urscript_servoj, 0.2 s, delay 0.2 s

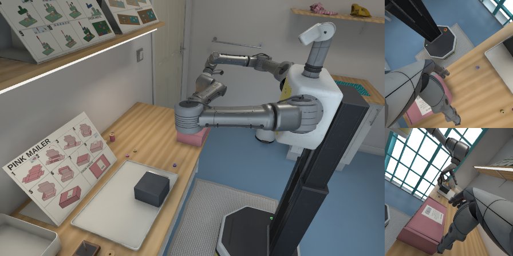R joints 33 76 -30 100 133 -67 -69, 554 -340 212, 3 34 -94, 8 94 34, 104, tips 9 -10 133, 25 112 135, 7 112 135, -11 113 131. L joints 79 34 -76 122 76 -89 -77, 551 3 205, 69 1 -72, 72 0 69, 104, tips 9 10 133, 26 -112 135, 7 -113 135, -11 -43 71. Torso joints 819. Base. Camera 293 1006 851, 19 -81 -55, -96 -27 7
servoj([0.5801, 1.3332, -0.5169, 1.7448, 2.3219, -1.1625, -1.1984]) # right
rq_move(0) # right
set_thumb([0.009, -0.010, 0.133]) # right
set_index([0.025, 0.112, 0.135]) # right
set_middle([0.007, 0.112, 0.135]) # right
set_ring([-0.011, 0.113, 0.131]) # right
servoj([1.3874, 0.5953, -1.3316, 2.1219, 1.3288, -1.5557, -1.3393]) # left
rq_move(0) # left
set_thumb([0.009, 0.010, 0.133]) # left
set_index([0.026, -0.112, 0.135]) # left
set_middle([0.007, -0.113, 0.135]) # left
set_ring([-0.011, -0.043, 0.071]) # left
set_torso([0.819])
set_base([0.000, 0.000, 0.0000])

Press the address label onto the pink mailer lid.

halt
